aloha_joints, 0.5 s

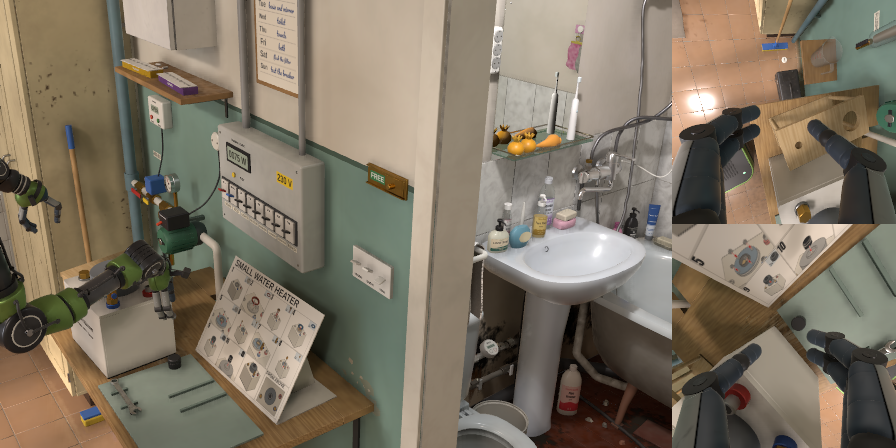R joints -6 2 97 32 -53 131, 583 -114 206, 26 7 -96, -69 -68 -24, 50, tips 0 -34 146, 12 33 147, -12 32 147. L joints 34 3 110 38 -73 118, 535 442 297, 31 15 -94, 88 -43 22, 52, tips 0 35 146, 12 -34 147, -12 -34 146. Torso joints 841. Base. Camera -408 -1610 1207, 68 62 -40, 67 -74 1
[0.594, 0.059, 1.920, 0.656, -1.269, 2.057, 0.41, 0.000, 0.035, 0.146, 0.012, -0.034, 0.147, -0.012, -0.034, 0.146, -0.107, 0.037, 1.686, 0.555, -0.930, 2.285, 0.39, 0.000, -0.034, 0.146, 0.012, 0.033, 0.147, -0.012, 0.032, 0.147, 0.841, 0.000, 0.000, 0.000]

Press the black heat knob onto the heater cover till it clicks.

[0.595, 0.057, 1.922, 0.656, -1.270, 2.057, 0.42, 0.000, 0.035, 0.146, 0.012, -0.034, 0.147, -0.012, -0.034, 0.146, -0.172, 0.211, 1.198, 0.356, -0.761, 2.586, 0.39, 0.000, -0.033, 0.146, 0.012, 0.033, 0.147, -0.012, 0.033, 0.147, 0.841, 0.000, 0.000, 0.000]
